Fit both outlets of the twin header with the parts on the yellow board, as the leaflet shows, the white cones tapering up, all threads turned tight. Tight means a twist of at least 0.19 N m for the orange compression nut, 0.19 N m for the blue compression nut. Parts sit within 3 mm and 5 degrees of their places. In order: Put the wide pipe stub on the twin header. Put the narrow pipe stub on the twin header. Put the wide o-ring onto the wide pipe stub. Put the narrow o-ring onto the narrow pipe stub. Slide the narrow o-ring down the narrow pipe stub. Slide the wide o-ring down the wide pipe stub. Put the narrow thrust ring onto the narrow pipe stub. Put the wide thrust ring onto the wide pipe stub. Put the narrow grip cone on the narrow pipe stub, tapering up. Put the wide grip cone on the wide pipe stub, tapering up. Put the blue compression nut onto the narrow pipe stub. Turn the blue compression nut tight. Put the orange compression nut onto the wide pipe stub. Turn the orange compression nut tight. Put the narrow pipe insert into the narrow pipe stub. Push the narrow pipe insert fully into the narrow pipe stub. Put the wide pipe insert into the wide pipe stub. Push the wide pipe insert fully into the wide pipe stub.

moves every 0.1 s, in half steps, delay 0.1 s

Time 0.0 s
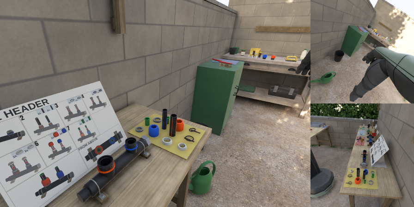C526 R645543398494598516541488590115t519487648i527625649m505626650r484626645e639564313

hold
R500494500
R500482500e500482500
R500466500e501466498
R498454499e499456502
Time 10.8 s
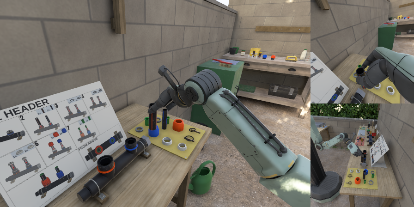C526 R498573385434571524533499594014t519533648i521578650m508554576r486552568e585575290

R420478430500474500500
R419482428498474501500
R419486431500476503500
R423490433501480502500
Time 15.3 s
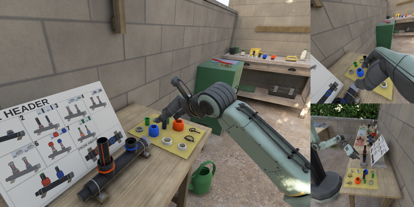C526 R510580385434570528539500592030t519522649i519590650m508552589r487548580e594577283

R567520584500522500500
R562524581502520499500
R555528574502516499500
R539532553502512499500
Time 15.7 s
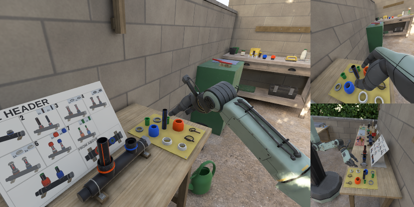C526 R525584403439569538553501585030t519522649i519590650m508552590r487548580e592577288

R523530531
R510520513502504499500
hold
hold
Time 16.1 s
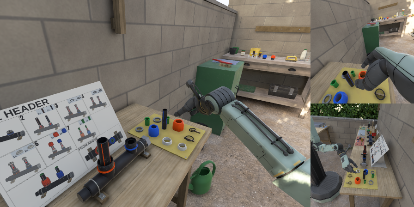C526 R531590411441569541558500582030t519522649i519590650m508552590r487548580e592576290

hold
R489500508t500502500i500497500
R475502516t500503500
R460506527t500511498i501489498m500500498r500500498
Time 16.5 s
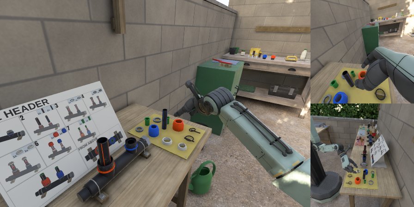C526 R530590412441569542558500581030t520523649i519590650m508552590r487548580e591576290

R449512535t500502500i500498500m499500500r500500501
R451518534t500507499i501492499m500500499r500500499
R457522529t500497501i500503501m500500501r500500501
R469520523
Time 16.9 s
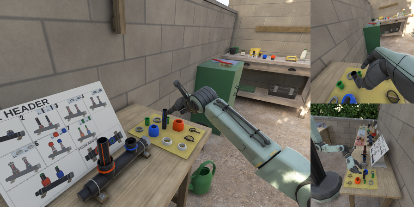C526 R520593419442569542558500581021t520529648i520584650m508552589r487548579e585574298

R481516514i499504500
R489514508t500498500
R492510506
R495504504
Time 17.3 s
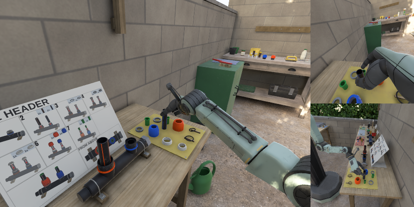C526 R515597423441569542558500581023t519527649i520586650m508552589r487548580e582573302

hold
hold
hold
Rt500504500i500498500
Rt500505500i500496500
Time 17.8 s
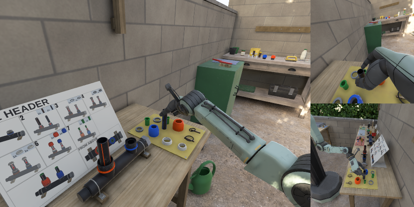C526 R514597423441569542558500581024t519526649i520586650m508552589r487548580e582572303

Rt500505500
Rt500504500i500496500
Rt500504500i500496500
Rt500504500
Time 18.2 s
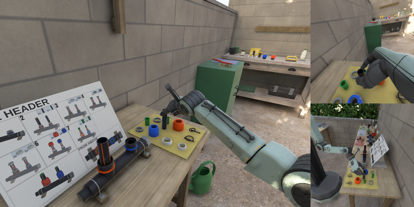C526 R514597423441569542558500581016t520532649i520582650m508552589r487548580e582572303

Rt500504500i501496500
Rt500504500i501496500
Rt500504500i501496500
Rt500499500i499500500
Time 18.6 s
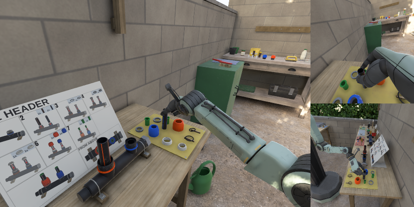C526 R514597423441569542558500581010t520536649i521578650m508552589r487548580e582572303

Rt500505499i500495499m500500499r500500499
Rt501510497i501490497m500500496r500500496
Rt501515496i502486496
Rm500500496r500500496
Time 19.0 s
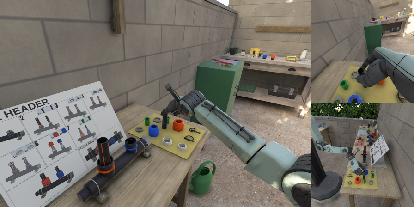C526 R515597423441569542558500581008t520537648i521576650m508553587r487548577e582572303

R500498500t501514496i502486496m500500496r500500497
R500490500t501509498i501491498m500500496r500500497
R499482498498500501500t501505499i501495499m500500496r500500497
R498474497m500500496r500501497
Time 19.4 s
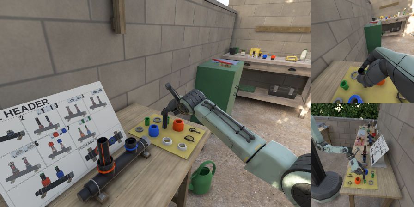C526 R514596423441569542558500581008t519538648i521576650m508553582r487548573e582572303

R493464490500496500500m500500496r500501497
R485454479500492500500
R475446466500490500500m500501498r500501498
R464440452500486500500
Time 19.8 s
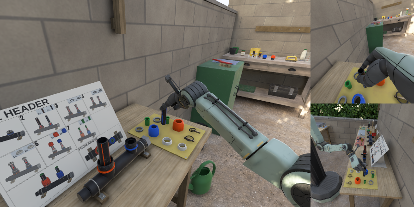C526 R512587420440569539555500584008t519537649i521577650m508553578r487549570e581572303

R455442439500484500500t501507498i500493498m500501499r500502499
R450448432500482500500t502509498i501492498r500501499
R448454429500478500500t502510497i501490497m500500499
R446460428500478500500t502512497i502489497r500501499
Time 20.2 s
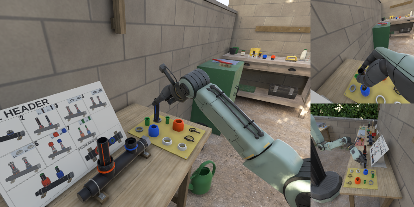C526 R502575406436569532544500590009t520538648i521576650m508554577r487551568e580573300

R444466427500480500500t502513496i502487496
R441472424498480501500t501514496i502486496
R444480424498482501500
R448488429500484500500
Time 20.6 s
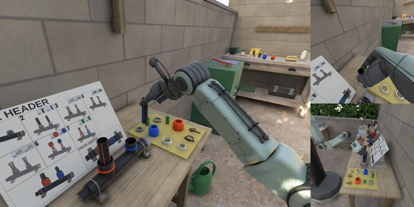C526 R490568389431569522531500595008t520538648i521576650m508554576r487552568e579573296

R456494441500488500500t502514496
R468496457498492501500t502512497i502488497
R481498474t501508498i501492498
Rt501505499i501494499
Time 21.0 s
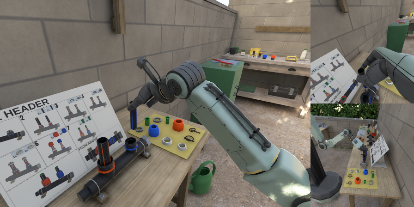C526 R481567377430569517524500597008t519538648i521576650m508554576r487552568e577573293

hold
Rr500499500
hold
R498502494
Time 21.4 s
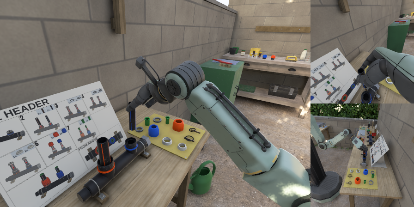C526 R481567377430569517523500597009t519537648i521577650m508554576r487552568e577573293

R497508480
R496516468
R494524462
R495528469
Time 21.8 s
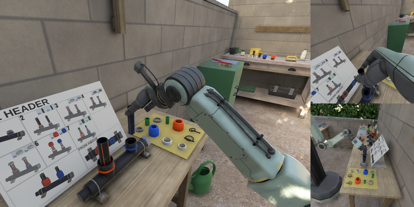C526 R480569372430569517523500597009t519537649i521577650m508554576r487551568e578574291

R499528486
R500526497
R501526502
R500526500
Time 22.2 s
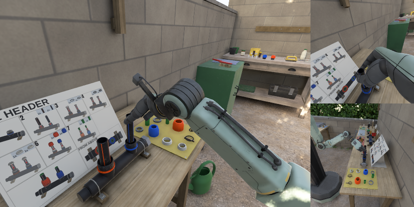C526 R479575369430569517523500597009t520537649i521577650m508554576r487551568e582575288

R500528500
R500528500
R500522500
R500514500
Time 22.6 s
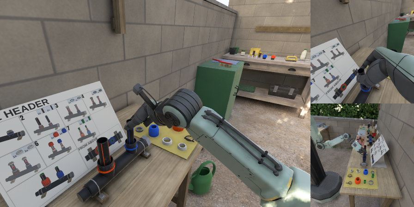C526 R479581369430569517523500597009t520537649i521577650m508554576r487551568e584576287

hold
Rt501507498
Rt501509498i501492498
Rt501510497i501490497
Rt500505499i500495499
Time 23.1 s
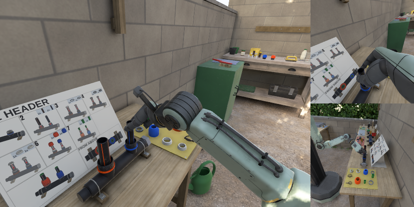C526 R479582369430569517523500597008t520538648i521576650m508554576r487551568e584576286

R503500500t500499500i500501500
R504500499
R506498498t500499500i500501500
R510494497t500499500i500501500
R516492498t500499500i500501500
